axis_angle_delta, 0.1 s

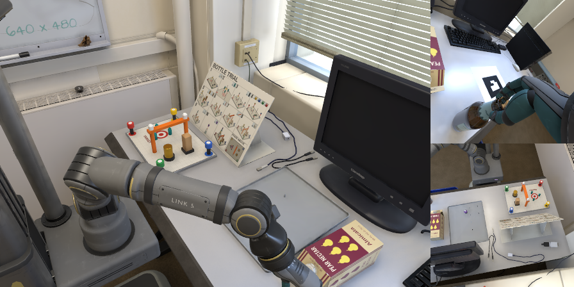R 309 -497 947, 0 0 -100, 41 -91 0, 25, tips 13 19 105, 20 56 105, 5 56 105. Base. Camera 18 -670 1541, 43 68 -60, 84 -54 -1

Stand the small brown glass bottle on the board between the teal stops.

position: 0.1 0.2 0.7; gripper: 0.8; thumb: 0.1 1.1 -0.2; index: 0.0 -0.3 -0.1; middle: 0.0 -0.1 -0.1
base: 0.0 0.0 0.0
